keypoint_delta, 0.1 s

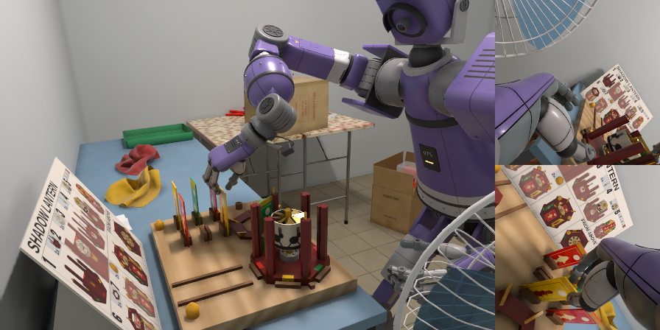R -77 329 812, -22 89 40, -92 -5 -39, 13, tips 15 32 124, 24 61 125, 6 60 125, -10 40 66. L 252 373 547, -83 7 55, 55 -11 83, 70, tips 15 -4 124, 21 -89 126, 4 -89 125, -12 -90 122. Base. Camera 486, -2 32 95, 100 5 0

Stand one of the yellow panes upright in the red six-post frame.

R500513500492499497506500503t500503500i500496500m500495500r500500500 L500500500497500496502499504t500500500i500501500m500500500r500500500 B500500500
